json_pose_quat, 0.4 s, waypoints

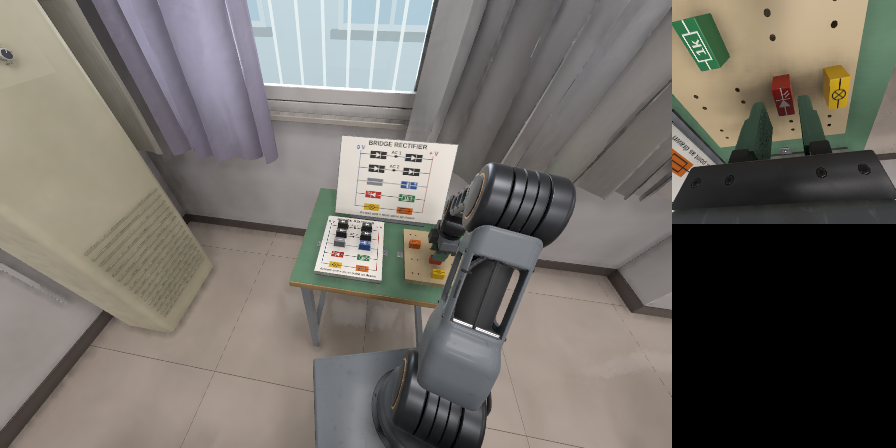R 448 -219 895, 0 0 -100, -96 27 0, 30. Base. Camera 19 158 1529, 68 -7 -73, -10 -99 0
{"arm": {"position": [0.448, -0.219, 0.895], "rotation": [0.000, -0.604, 0.797, 0.000], "gripper": 0.030}, "base": [0.000, 0.000, 0.000]}

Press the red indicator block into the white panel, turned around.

{"arm": {"position": [0.447, -0.221, 0.891], "rotation": [0.000, -0.608, 0.794, 0.000]}}
